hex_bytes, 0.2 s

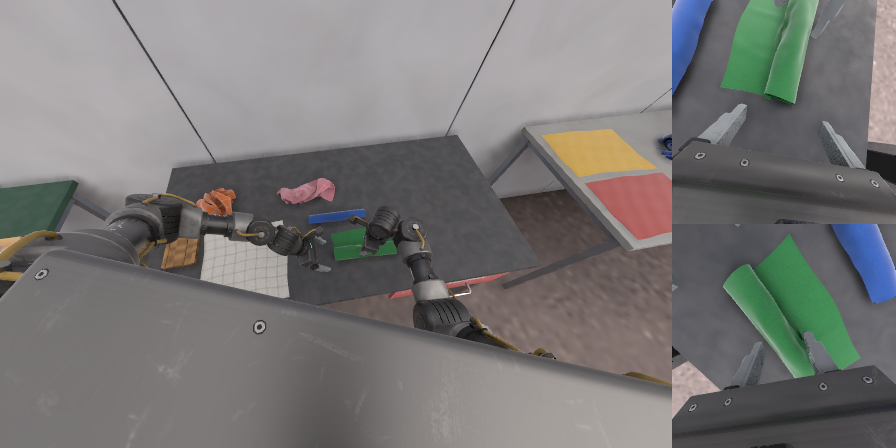R 108 762 349, -15 98 11, 25 -7 97, 55. L -42 778 315, 56 82 10, 18 0 -98, 100. Base. Head 12 60. Camera 1622, 0 87 50, 100 0 0

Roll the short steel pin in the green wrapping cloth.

8017EE7FA76E89895D774800800800800800800186800800800800800
